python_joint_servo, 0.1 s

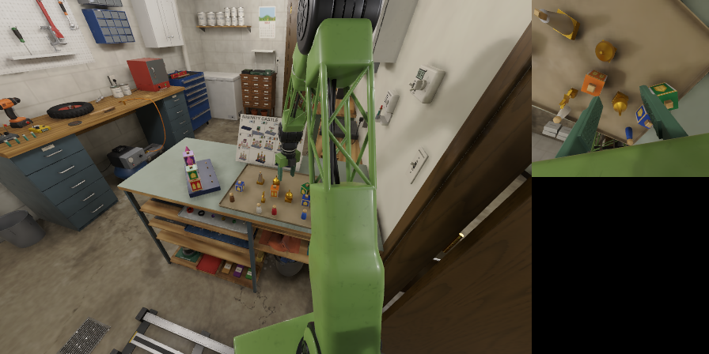R joints 9 30 117 0 33 -24, 725 -110 108, 0 0 -100, 25 -97 0, 62. Torso joints 637. Base. Head -14 38. Camera 24 173 691, 76 -20 -61, -25 -97 0
arm.servo_j([0.165, 0.523, 2.047, 0.002, 0.567, -0.417])
arm.gripper.move(0.062)
torso.move(0.637)
base.move(0.000, 0.000, 0.000)
head.move(-0.250, 0.661)

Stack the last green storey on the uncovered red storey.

arm.servo_j([0.244, 0.513, 2.061, 0.003, 0.567, -0.524])
head.move(-0.252, 0.660)
